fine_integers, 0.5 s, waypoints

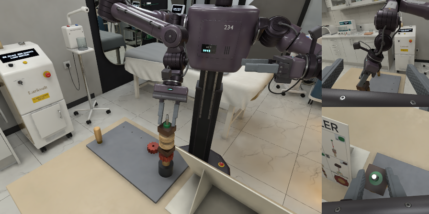R 527 -131 1067, 57 1 -82, 2 -100 0, 35. L 449 84 1259, -4 -100 -7, -98 6 -21, 110. Base. Camera 1015 -24 1448, -81 -21 -54, -26 97 1
52650,-13079,106665,-29897,-367,-9395,3490,44888,8435,125910,11111,-14363,12924,11000,0,0,0

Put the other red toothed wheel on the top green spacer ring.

48811,-12758,105827,-29982,10,-9397,6890,44843,8407,125937,11105,-14355,12930,11000,-19,-13,-3
